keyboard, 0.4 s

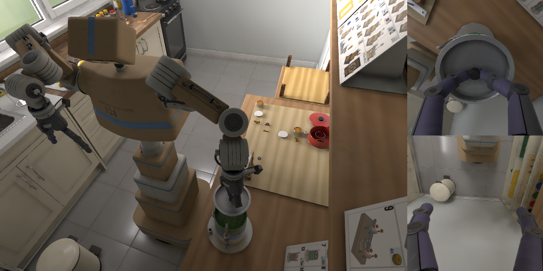R -493 565 498, 0 100 0, 95 0 -32, 126, tips 0 -74 146, 0 74 147. L 43 677 343, 0 100 0, 30 0 -95, 12, tips 0 14 145, 0 -14 146. Base. Camera 957, -5 74 67, 100 7 0

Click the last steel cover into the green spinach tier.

L> a3 f38 s1 x12
